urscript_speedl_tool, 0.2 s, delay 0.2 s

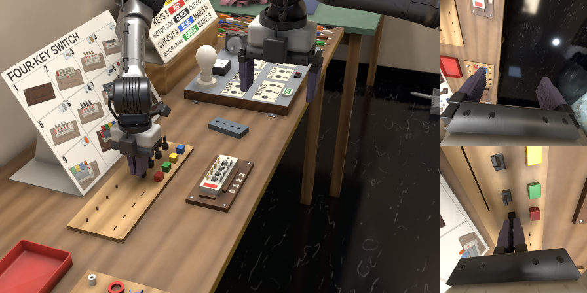R -176 685 1016, 0 100 0, 94 0 -34, 5. L 93 387 803, 0 100 0, 94 0 -34, 94. Base. Camera 1528, 0 53 85, 100 0 0

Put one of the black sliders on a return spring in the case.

speedl(in_tool([0.000, 0.001, -0.024, 0.00, 0.00, 0.00]), a=5) # right
rq_move(254) # right
speedl(in_tool([0.000, 0.000, 0.000, 0.00, 0.00, 0.00]), a=5) # left
rq_move(0) # left
set_base([0.000, 0.000, 0.00])
